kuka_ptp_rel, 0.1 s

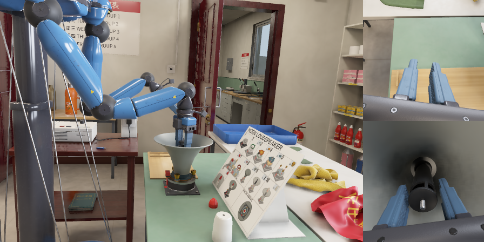R joints -24 26 83 0 -109 160, 541 -12 186, 0 0 -100, 69 -72 0, 48. L joints 25 -12 135 10 -79 160, 461 351 276, 70 14 -70, 9 -99 -11, 22. Torso joints 747. Base. Camera 641 -1115 493, -10 98 -18, 99 11 5

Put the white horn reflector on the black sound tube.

R: PTP_REL {A1 -0.06, A2 -0.55, A3 2.70, A4 -0.13, A5 -0.66, A6 0.06}
